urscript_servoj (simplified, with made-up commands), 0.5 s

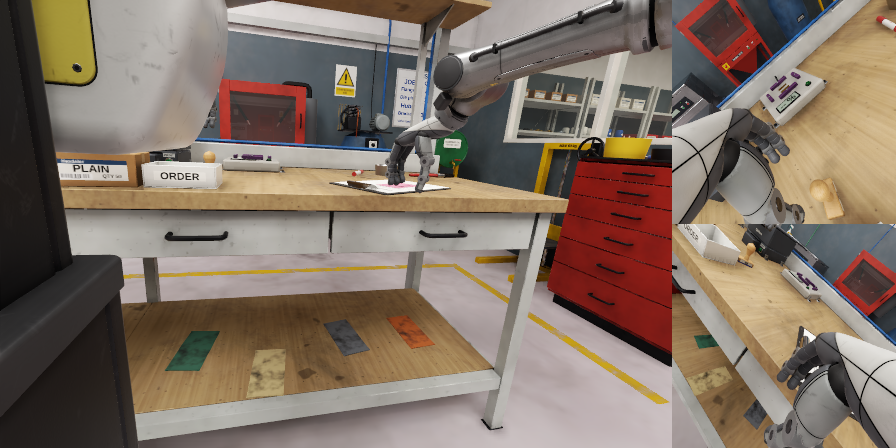R joints -50 82 34 134 78 -38 4, 406 -492 894, 9 3 -100, 91 39 9, 53, tips 13 16 134, 25 86 136, 7 86 136, -11 86 132. L joints 98 35 -81 77 -108 67 -121, 704 -36 1004, -1 0 -100, -99 15 1, 60, tips 12 -13 134, 25 -90 135, 6 -89 135, -11 -90 131. Torso joints 655. Camera -224 -185 967, 94 -23 -25, -22 -97 6
right: servoj([-0.8652, 1.4329, 0.5873, 2.3375, 1.3611, -0.6667, 0.0719])
right: rq_move(124)
right: set_thumb([0.013, 0.016, 0.134])
right: set_index([0.025, 0.086, 0.136])
right: set_middle([0.007, 0.086, 0.136])
right: set_ring([-0.011, 0.086, 0.132])
left: servoj([1.7087, 0.6117, -1.4067, 1.3426, -1.8797, 1.1674, -2.1088])
left: rq_move(106)
left: set_thumb([0.012, -0.013, 0.134])
left: set_index([0.025, -0.090, 0.135])
left: set_middle([0.006, -0.089, 0.135])
left: set_ring([-0.011, -0.090, 0.131])
set_torso([0.655])

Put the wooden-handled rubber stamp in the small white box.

right: servoj([-0.8574, 1.4360, 0.5303, 2.3840, 1.2326, -0.6822, 0.1971])
right: set_index([0.025, 0.085, 0.136])
right: set_middle([0.007, 0.085, 0.136])
left: servoj([1.6959, 0.5892, -1.4097, 1.3286, -1.8938, 1.1477, -2.1125])
left: rq_move(116)
left: set_thumb([0.012, -0.014, 0.134])
left: set_index([0.025, -0.087, 0.135])
left: set_middle([0.006, -0.087, 0.135])
left: set_ring([-0.011, -0.088, 0.131])
